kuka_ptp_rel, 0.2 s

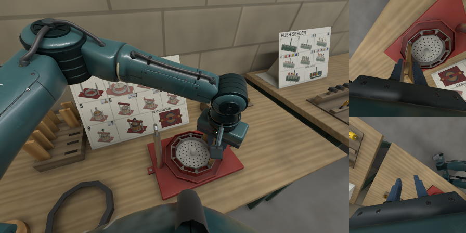R joints 125 67 -110 74 -80 106 -65, 456 -493 284, 0 0 -100, -95 31 0, 33. L joints 103 1 -102 99 90 -72 -111, 384 -98 132, 18 -10 -98, 49 87 0, 27. Torso joints 359. Base. Head 5 43. Camera 112 7 492, 73 6 -68, 8 -100 0

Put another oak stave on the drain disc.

R: PTP_REL {A1 0.05, A2 -0.04, A3 0.02, A4 -0.03, A5 0.01, A6 0.07, A7 0.01}
L: PTP_REL {A1 3.28, A2 1.21, A3 2.77, A4 0.17, A5 3.81, A6 -2.62, A7 -0.57}
